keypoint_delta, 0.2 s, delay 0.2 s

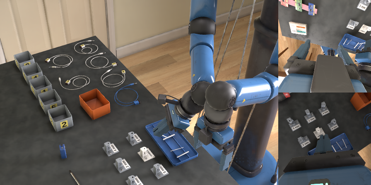R 55 939 923, -59 81 8, -15 -20 97, 3. L 199 862 754, 0 100 0, -60 0 80, 94. Camera 1037, -1 64 77, 100 1 0

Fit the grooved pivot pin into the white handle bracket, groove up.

R514526519435418448434424439 L500500500
